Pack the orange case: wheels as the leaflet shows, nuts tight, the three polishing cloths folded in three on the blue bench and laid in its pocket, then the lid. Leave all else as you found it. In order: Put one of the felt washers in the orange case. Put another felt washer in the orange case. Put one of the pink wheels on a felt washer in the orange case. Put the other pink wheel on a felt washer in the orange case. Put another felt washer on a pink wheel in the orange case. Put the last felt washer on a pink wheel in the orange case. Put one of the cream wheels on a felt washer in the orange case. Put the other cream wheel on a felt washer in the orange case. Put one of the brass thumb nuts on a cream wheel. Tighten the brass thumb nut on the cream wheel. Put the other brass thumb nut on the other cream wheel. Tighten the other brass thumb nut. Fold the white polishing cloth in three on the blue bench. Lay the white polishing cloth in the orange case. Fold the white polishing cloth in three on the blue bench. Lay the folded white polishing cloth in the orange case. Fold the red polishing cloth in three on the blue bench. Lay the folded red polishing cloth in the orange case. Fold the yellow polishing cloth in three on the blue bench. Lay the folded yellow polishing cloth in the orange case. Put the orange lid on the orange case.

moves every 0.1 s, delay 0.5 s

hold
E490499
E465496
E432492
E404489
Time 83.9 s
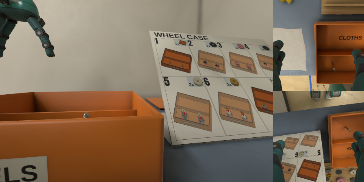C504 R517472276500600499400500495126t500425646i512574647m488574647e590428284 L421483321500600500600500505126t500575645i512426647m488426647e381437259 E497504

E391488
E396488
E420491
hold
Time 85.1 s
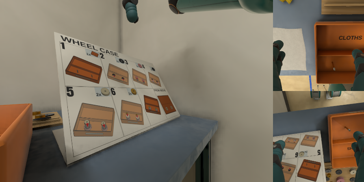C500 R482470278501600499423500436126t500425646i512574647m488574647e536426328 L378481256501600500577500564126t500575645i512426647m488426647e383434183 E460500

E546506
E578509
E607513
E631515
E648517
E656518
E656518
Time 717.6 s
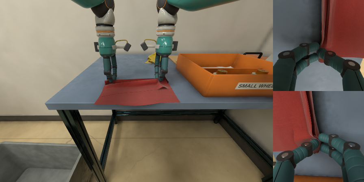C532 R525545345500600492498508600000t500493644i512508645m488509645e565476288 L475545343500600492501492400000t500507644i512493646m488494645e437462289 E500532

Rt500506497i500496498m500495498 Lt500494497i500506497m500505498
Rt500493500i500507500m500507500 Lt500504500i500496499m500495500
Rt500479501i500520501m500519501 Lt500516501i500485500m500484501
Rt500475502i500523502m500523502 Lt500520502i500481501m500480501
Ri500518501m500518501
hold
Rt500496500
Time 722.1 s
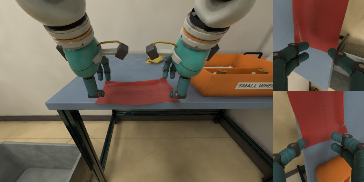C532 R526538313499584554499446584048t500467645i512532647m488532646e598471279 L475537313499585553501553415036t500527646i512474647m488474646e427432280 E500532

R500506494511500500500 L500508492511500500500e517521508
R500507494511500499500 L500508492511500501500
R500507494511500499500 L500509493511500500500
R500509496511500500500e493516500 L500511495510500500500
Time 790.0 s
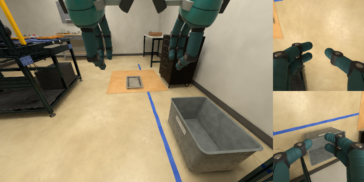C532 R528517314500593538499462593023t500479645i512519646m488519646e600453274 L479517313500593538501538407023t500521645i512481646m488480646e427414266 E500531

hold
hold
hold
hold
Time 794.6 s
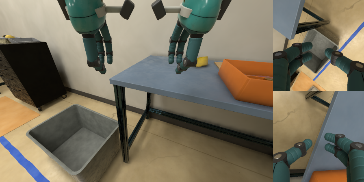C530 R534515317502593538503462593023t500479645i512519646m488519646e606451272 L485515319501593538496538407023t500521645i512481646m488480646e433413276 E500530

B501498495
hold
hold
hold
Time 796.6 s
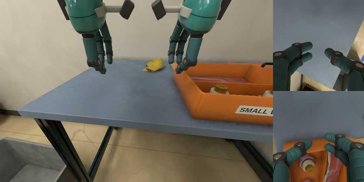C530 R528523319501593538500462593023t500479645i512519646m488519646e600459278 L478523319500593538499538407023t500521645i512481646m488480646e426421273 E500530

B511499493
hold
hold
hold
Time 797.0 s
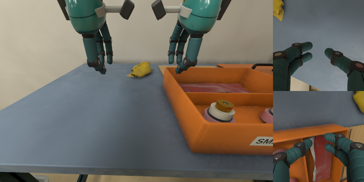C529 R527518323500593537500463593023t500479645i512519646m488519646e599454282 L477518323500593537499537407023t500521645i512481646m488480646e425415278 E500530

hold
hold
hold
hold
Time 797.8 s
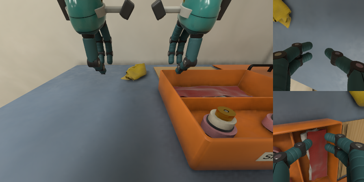C530 R527520319500593537499463593023t500479645i512519646m488519646e599455278 L477519319500593538500538407023t500521645i512481646m488480646e426417272 E500530

L499501504502503499500m500494500
L499501505502504499500
L499502507503505500500
L498502509503506499500
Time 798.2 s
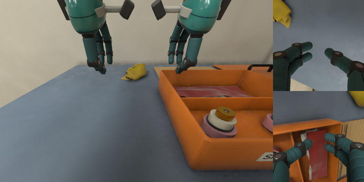C530 R527519319500593538499462593023t500479645i512519646m488519646e599455278 L477519318500593538500538407023t500521645i512481646m488480646e426417272 E500530

L498502510503507499500
L497502512504507499500
L497503513505508499500
L497503514505510498500e484511502
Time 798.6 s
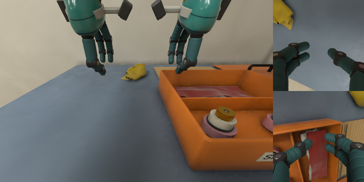C530 R527519319500593538499462593023t500479645i512519646m488519646e599455278 L477519321503592540495540409036t500527645i512474646m488475646e424418272 E500530

L497503515505510498500e480516503
L496503516506510499500
L496503516506510499500
L497504515505510498500
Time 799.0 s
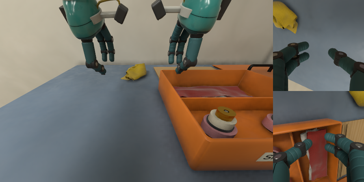C530 R527519319500593538499462593023t500479645i512519646m488519646e599455278 L476520325508590544488544411036t500527645i512474646m488474646e422419273 E500530

L497503515505510498500
L496503515506510498500
L497503516506511498500
L497504516505511498500
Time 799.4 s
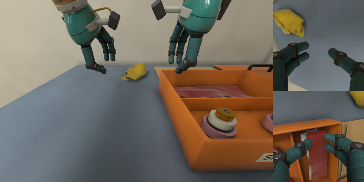C530 R527520319500593538499462593023t500479645i512519646m488519646e599455278 L475522332518585550474553419036t500527645i512474646m488474646e414426274 E500530

L498505516505510498500
L500507516505510498500
L502507517505510497500
L503508517504510496500
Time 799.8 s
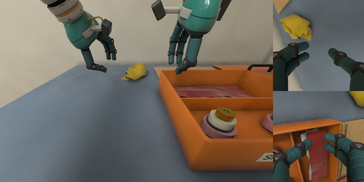C530 R527520319500593538499462593023t500479645i512519646m488519646e599455278 L474523339529580553464560428036t500527645i512474646m488474646e409430274 E500530

L503509517504510495500
L503508517505510495500
L503509517504509496500
L504509518504509496500
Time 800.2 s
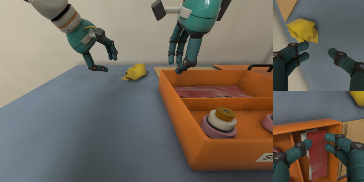C530 R527520319500593538499462593023t500479645i512519646m488519646e599455278 L474526346540575553455566440036t500528645i512474646m488474646e408435276 E500530

L504509517504510495500e506520509
L503509516504510496500
L502508515504508496500
L504507513504507496500
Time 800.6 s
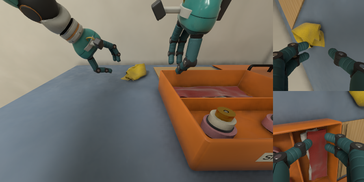C530 R527520319500593538499462593023t500479645i512519646m488519646e599455278 L476529353551569551452572450036t500528645i512474646m488474646e410440279 E500530

L505508511503506497500
L507508510502504498500
L508507508
L508507506
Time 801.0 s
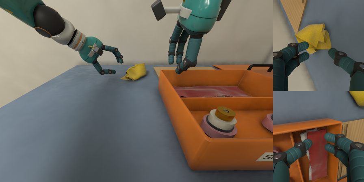C530 R527520319500593538499462593023t500479645i512519646m488519646e599455278 L478533361564562546450579463036t500528645i512474646m488474646e414449284 E500530

L507505505
L505505503
L502503502
hold
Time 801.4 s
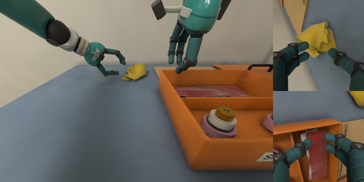C530 R527519319500593538499462593023t500479645i512519646m488519646e599455278 L480536365570557543451582470036t500528645i512474646m488474646e418455286 E500530

hold
hold
hold
L501501501
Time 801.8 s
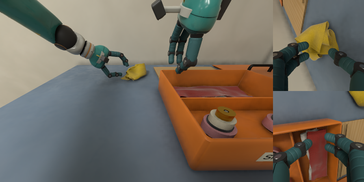C530 R527519319500593538499462593023t500479645i512519646m488519646e599455278 L483538367570557543451582470036t500528645i512474646m488474646e421459287 E500530

L502501503
L502501503
L503502504
L503503504
L503502505
L504502506
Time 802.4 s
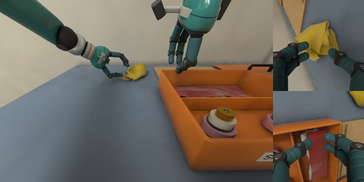C530 R527520319500593538499462593023t500479645i512519646m488519646e599455278 L483539368570557543451582470036t500528645i512474646m488474646e422459287 E500530

L504503506
L504503506
L505502505
L505501505
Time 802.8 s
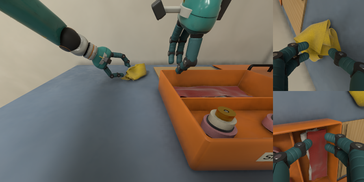C530 R527520319500593538499462593023t500479645i512519646m488519646e599455278 L484539370570557543451582470036t500528645i512474646m488474646e424461288 E500530

L505500504
L506500504
L506500504
L507500504
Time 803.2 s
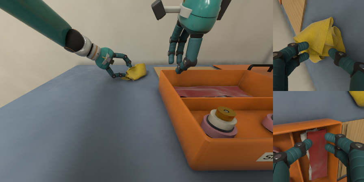C530 R527519319500593538499462593023t500479645i512519646m488519646e599455278 L486540372570557543451582470036t500528645i512474646m488474646e427463289 E500530

L506499503
L506497503
L506496502
L505496502
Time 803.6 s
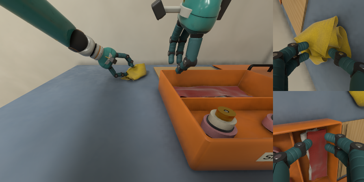C530 R527519319500593538499462593023t500479645i512519646m488519646e599455278 L489541374570557543451582470036t500528645i512474646m488474646e430465289 E500530

L504497502
L503498501
L502499501
L502499501
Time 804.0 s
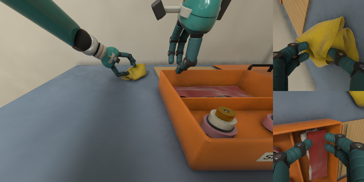C530 R527519319500593538499462593023t500479645i512519646m488519646e599455278 L492540375570557543451582470036t500528645i512474646m488474646e434466290 E500530

hold
hold
hold
L499501499t500496500i500505500m500504500
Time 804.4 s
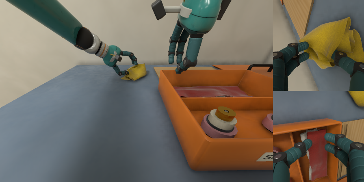C530 R527519319500593538499462593023t500479645i512519646m488519646e599455278 L493539376570557543451582470036t500528645i512474646m488474646e435466290 E500530

hold
L499502499t500496500m500504500
L499502499t500496500i500505500m500504500
L498502499t500496500i500505500m500504500
L498501500t500496500i500505500m500504500
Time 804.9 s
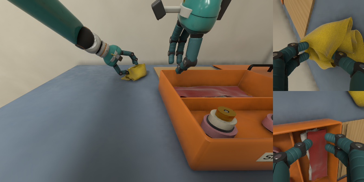C530 R527519319500593538499462593023t500479645i512519646m488519646e599455278 L494538376570557543451582470036t500527645i512474646m488474646e436466290 E500530

L499502500t500496500i500505500m500504500
L499502499t500496500i500505500m500504500
L499502499t500496500i500505500m500504500
Lt500496500i500505500m500504500
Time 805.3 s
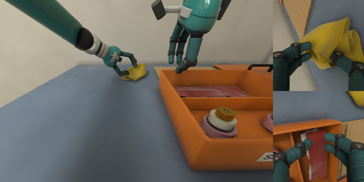C530 R527519319500593538499462593023t500479645i512519646m488519646e599455278 L493539376570557543451582470024t500522645i512480647m488480646e435466290 E500530

L499501499t500496500i500505500m500504500
L498502499t500496500i500505500m500504500
L498502499t500496500i500505500m500504500
L499502499t500496500i500505500m500504500
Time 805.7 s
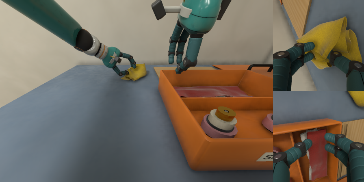C530 R527519319500593538499462593023t500479645i512519646m488519646e599455278 L492540375570557543451582470016t500518645i512485647m488484646e434466290 E500530

Lt500496500i500505500m500505500
Lt500496500i500505500m500505500
Lt500496500i500505500m500505500
Lt500496501i500504500m500505500
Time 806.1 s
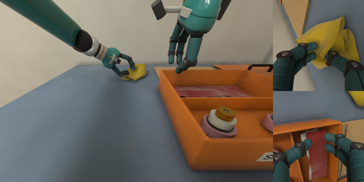C530 R527519319500593538499462593023t500479645i512519646m488519646e599455278 L492541375570557543451582470006t500513645i512491647m488488646e434467290 E500530

Lt500495500m500505500
Lt500494500i500504499m500505500
Lt500495498i500506498m500502499
Lt500488494i500512494m500507496
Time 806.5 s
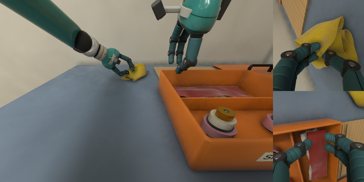C530 R527519319500593538499462593023t500479645i512519646m488519646e599455278 L492541375570557543451582470000t500509645i512496647m488493647e433467290 E500530

Lt500482490i500517491m500513493
Lt500481489i500518491m500514493
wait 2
Lt500483491
hold
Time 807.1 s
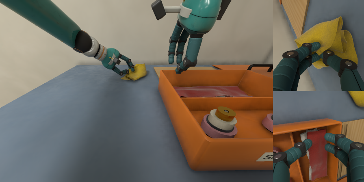C530 R527519319500593538499462593023t500479645i512519646m488519646e599455278 L492541375570557543451582470000t500504645i512497648m488500646e433467290 E500530

L500499500
L500497500
L499495500499499501500
L499493499
L500490498499499501500
L499489497499499502500
L499487498499498502500
L498486497498498502500
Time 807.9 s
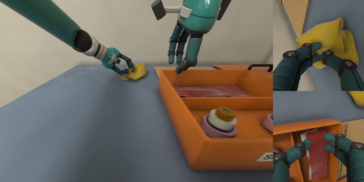C530 R527519319500593538499462593023t500479645i512519646m488519646e599455278 L491540375569558543451581469000t500504645i512497648m488500646e433465290 E500530

L497484496498498502500
L497484495498497502500
L497485494498496502500
L496484494499496502500
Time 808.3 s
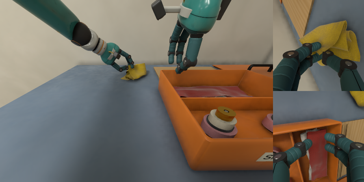C530 R527519319500593538499462593023t500479645i512519646m488519646e599455278 L491535374567560543450580467000t500504645i512497648m488500646e433459289 E500530

L495485494499497502500
L495486494498497501500
L496485494498496501500
L496485493499496502500
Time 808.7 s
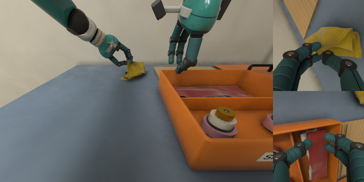C530 R527519319500593538499462593023t500479645i512519646m488519646e599455278 L490530372564563544449578463000t500504645i512497648m488500646e433452288 E500530

L495485493499496502500
L495485494499496502500
L495485494498497502500
L496486493498497501500
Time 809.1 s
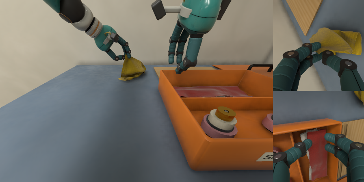C530 R527520319500593538499462593023t500479645i512519646m488519646e599455278 L487523370560565547449576459000t500504645i512497648m488500646e431442286 E500530

L496486494499497501500
L496487495499497501500e499486493
L496489496499497501500e498489494
L497492496499497501500e498492495
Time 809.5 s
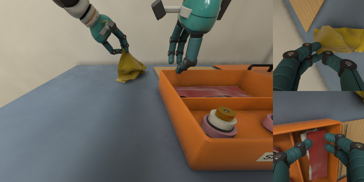C530 R527520319500593538499462593023t500479645i512519646m488519646e599455278 L485516366554568549450573454000t500504645i512497648m488500646e432431282 E500530

L498492497e499492495
L499495498500499501500e500496498
L499499499
hold
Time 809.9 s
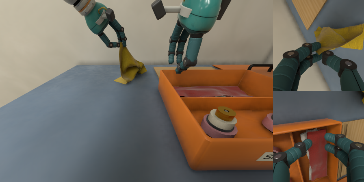C530 R527520319500593537499463593023t500479645i512519646m488519646e599455278 L483511364551570550451572450000t500504645i512497648m488500646e432426279 E500530

hold
hold
hold
hold
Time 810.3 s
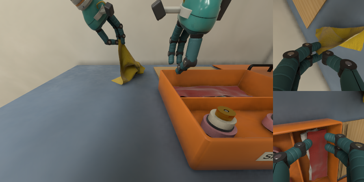C530 R527520319500593537499463593023t500479645i512519646m488519646e599455279 L482508363549571551451571449000t500504645i512497648m488500646e431423278 E500530

hold
hold
hold
hold
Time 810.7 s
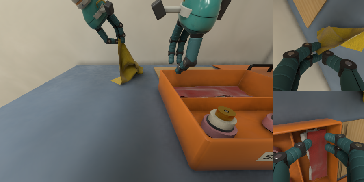C530 R527519319500593538499462593023t500479645i512519646m488519646e599455278 L482508363549571551451571449000t500504645i512497648m488500646e431423277 E500530

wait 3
L500500499500499500500
L499500499500498500500
L499499499500498500500
L499499499500498500500
L499499499500497499500
L498499499501496499500
L498499499501496500500
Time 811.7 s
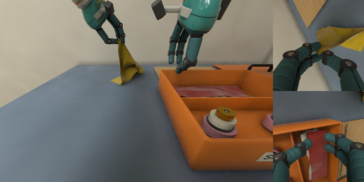C530 R527519319500593538499462593023t500479645i512519646m488519646e599455278 L482508363548571552452571448000t500504645i512497648m488500646e431422277 E500530

L498498498501496500500
L499499497501495499500
L498498498501494499500
L497499498501494499500
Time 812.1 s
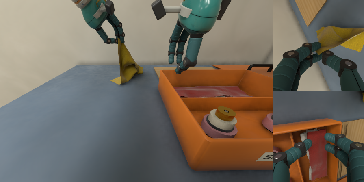C530 R527519319500593538499462593023t500479645i512519646m488519646e599455278 L481507362546570554455571447000t500504645i512497648m488500646e430421276 E500530

L498498498501493499500
L497498497501493500500
L497497497502492500500
L497498497502492499500e490502499
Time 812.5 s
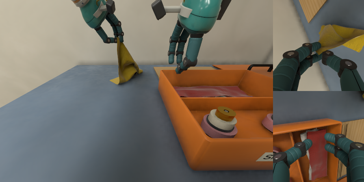C530 R527519319500593538499462593023t500479645i512519646m488519646e599455278 L480507362542569559459572444000t500504645i512497648m488500646e428420275 E500530

L497498497501492499500e488504500
L497498497501492499500
L496498497501492499500
L497497497502492499500e492504500
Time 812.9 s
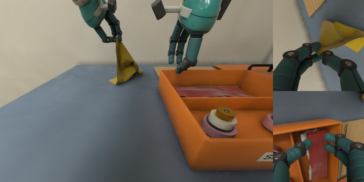C530 R527519319500593538499462593023t500479645i512519646m488519646e599455278 L479506361537568564465574442000t500504645i512497648m488500646e427419274 E500530

L497497497502491499500e491506501
L497498497501491499500
L496498497501492499500e494505501
L497496496502492499500e495503500
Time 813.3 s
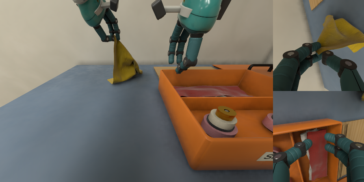C530 R527519319500593538499463593023t500479645i512519646m488519646e599455279 L478505360530566569473575440000t500504645i512497648m488500646e423420274 E500530

L497495495502492499500e499500499
L499494493501492500500e503495498
L499491492500493500500
L499490490497495500500
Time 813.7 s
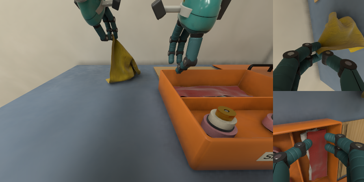C530 R527519319500593538499462593023t500479645i512519646m488519646e599455278 L476504358520564574483577439000t500504645i512497648m488500646e419423274 E500530

L498484489496496500500e498488491
L498483488496496500500e496490491
L499484486495496500500e497490491
L500481486495496501500
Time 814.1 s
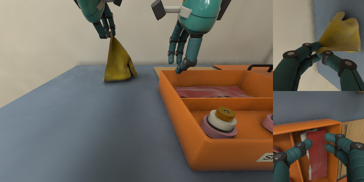C530 R527520319500593538499462593023t500479645i512519646m488519646e599455278 L475502356512562577490578439000t500504645i512497648m488500646e419422274 E500530

L500481486495496501500
L501479488496497500500
L500480489496497500500
L500479490496498500500
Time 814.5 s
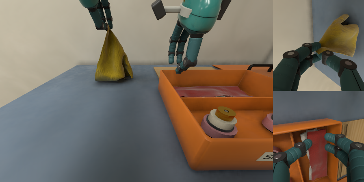C530 R527519319500593538499462593023t500479645i512519646m488519646e599455278 L474494350507567574495574433000t500504645i512497648m488500646e418416269 E500530

L500478491496500501500
L501477492497501501500
L501477494497500500500
L501478494497500500500e499492491
